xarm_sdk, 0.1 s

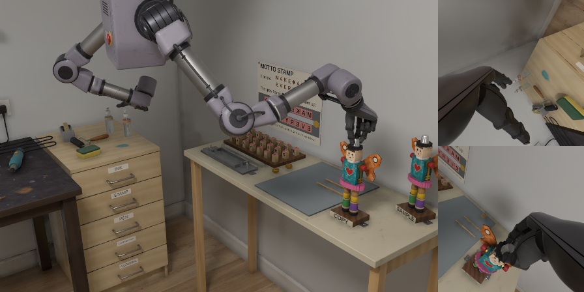R 587 -402 1077, -1 0 -100, 92 40 -1, 15, tips 15 32 124, 22 62 125, 5 62 125, -11 40 60, -27 38 55. L 23 483 1012, -69 59 -42, -71 -66 24, 96, tips 15 12 123, 26 -105 124, 5 -106 125, -16 -106 122, -40 -102 103. Base. Camera -281 -1641 1643, 30 88 -37, 94 -33 -3
right.set_servo_cartesian([586.6, -401.5, 1077.0, -179.5, -0.5, 113.6])
right.set_gripper_position(134)
right.move_thumb(14.6, 32.0, 123.8)
right.move_index(21.8, 62.5, 125.3)
right.move_middle(5.0, 62.0, 124.8)
right.move_ring(-11.4, 40.0, 60.0)
right.move_little(-27.2, 37.8, 54.7)
left.set_servo_cartesian([22.5, 483.3, 1012.1, 150.3, 60.8, -73.8])
left.set_gripper_position(850)
left.move_thumb(15.0, 12.0, 123.1)
left.move_index(25.9, -105.4, 124.4)
left.move_middle(5.0, -106.2, 125.3)
left.move_ring(-16.1, -106.3, 121.7)
left.move_little(-39.7, -102.0, 103.2)
base.move(0.0, 0.0, 0.0)

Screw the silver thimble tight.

right.set_servo_cartesian([588.1, -400.9, 1076.0, -180.1, -0.3, 86.4])
right.set_gripper_position(2)
right.move_thumb(16.1, 44.3, 119.8)
right.move_index(20.9, 56.3, 123.6)
right.move_middle(5.0, 57.0, 122.7)
right.move_ring(-11.4, 40.5, 57.5)
right.move_little(-27.2, 38.3, 53.1)
left.set_servo_cartesian([22.7, 483.6, 1011.9, 150.2, 60.8, -73.8])
base.move(0.0, 0.1, 0.0)
